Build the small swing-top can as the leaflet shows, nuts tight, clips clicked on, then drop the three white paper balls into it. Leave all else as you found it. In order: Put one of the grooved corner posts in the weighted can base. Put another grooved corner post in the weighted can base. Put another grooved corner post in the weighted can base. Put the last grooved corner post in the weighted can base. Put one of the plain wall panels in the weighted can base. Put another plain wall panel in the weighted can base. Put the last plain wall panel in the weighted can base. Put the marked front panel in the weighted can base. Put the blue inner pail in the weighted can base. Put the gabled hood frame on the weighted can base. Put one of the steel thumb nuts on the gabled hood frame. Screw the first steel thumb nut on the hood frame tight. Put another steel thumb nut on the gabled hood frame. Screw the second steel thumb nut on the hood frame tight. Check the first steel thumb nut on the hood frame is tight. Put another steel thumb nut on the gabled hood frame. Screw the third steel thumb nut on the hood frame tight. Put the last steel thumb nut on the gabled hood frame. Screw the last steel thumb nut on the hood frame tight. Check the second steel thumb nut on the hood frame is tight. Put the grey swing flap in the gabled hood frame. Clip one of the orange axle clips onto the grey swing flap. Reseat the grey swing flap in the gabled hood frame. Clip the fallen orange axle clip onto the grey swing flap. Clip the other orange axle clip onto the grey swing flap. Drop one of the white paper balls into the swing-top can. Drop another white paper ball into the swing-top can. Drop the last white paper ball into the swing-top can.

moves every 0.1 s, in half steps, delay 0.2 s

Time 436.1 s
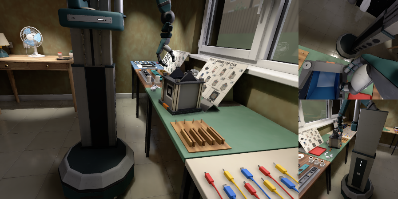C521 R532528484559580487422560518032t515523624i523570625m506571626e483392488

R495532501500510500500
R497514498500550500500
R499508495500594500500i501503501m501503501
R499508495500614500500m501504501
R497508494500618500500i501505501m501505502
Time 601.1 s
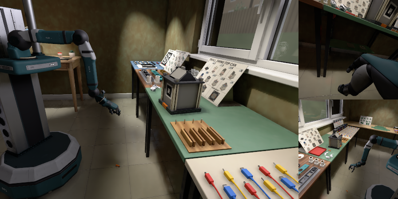C521 R443638526512593536594500467028t515517625i515576626m506543574e395502512

R501540498e500540500
R501538498e500540500
R500536500e500538500
R500536500e500536500
R500534500e500536500
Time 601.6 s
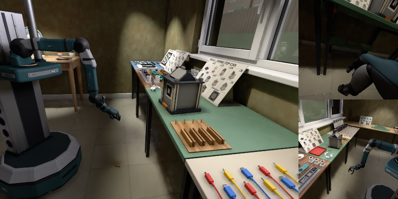C521 R443649526512593536594500467028t515517625i515576626m506543574e395513512

R498536499e500536500
R498538499e500538500
R500536500e500538500
R500534500e500536500
R500534500e500534500
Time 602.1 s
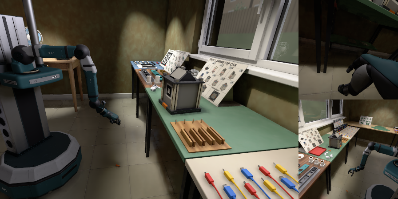C521 R443659526512593536594500467028t515517625i515576626m506543574e395523512

R500532500e500532500
R500526500e497526501
R500518500e498520499
R500512500
hold
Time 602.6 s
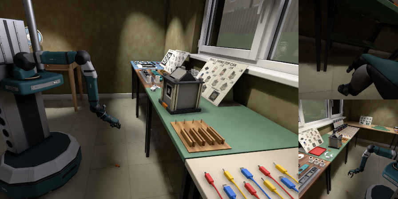C521 R443667526512593536594500467028t515517625i515576626m506543574e395532512

hold
hold
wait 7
R498504499
R500510500e500512500
R501520498e500520500
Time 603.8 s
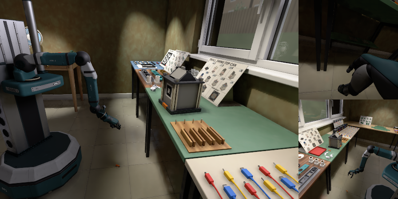C521 R443668526512593536594500467028t515517625i515576626m506543574e395533512

R500528500e500530500
R500536500e500536500
R500544500e500544500
R500550500e500552500
R498552499e500552500
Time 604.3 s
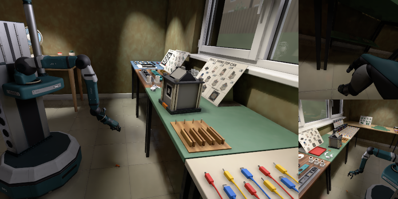C521 R443674526512593536594500467028t515517625i515576626m506543574e395540512

R500548500e500548500
R500546500e500546500
R500544500e500544500
R501542498e500542500
R501538498e500540500
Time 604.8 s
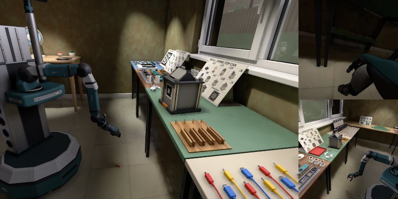C521 R443688526512593536594500467028t515517625i515576626m506543574e395553512

R500538500e500538500
R500536500e500538500
R500538500e500538500
R500540500e500542500
R500540500e500540500
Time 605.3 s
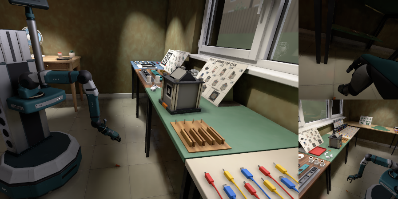C521 R443699526512593536594500467028t515517625i515576626m506543574e395564512

R500538500e500538500
R500536500e500538500
R500540500e500540500
R500538500e500540500
R500538500e500540500
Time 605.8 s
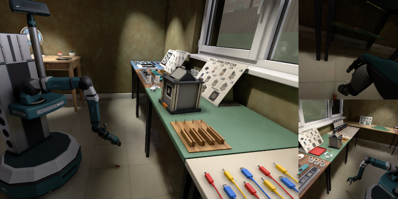C521 R443710526512593536594500467028t515517625i515576626m506543574e395575512

R500538500e500540500
R498540499e500540500
R500540500e500540500
R501540498e500540500
R500538500e500538500
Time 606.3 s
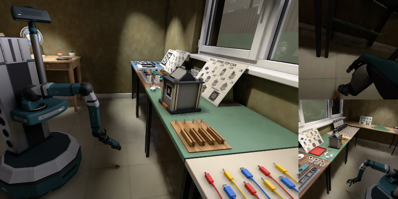C521 R443721526512593536594500467028t515517625i515576626m506543574e395586512

R500536500e500536500
R500536500e500536500
R500534500e500534500
R500528500e499530497
R500518500e498520499
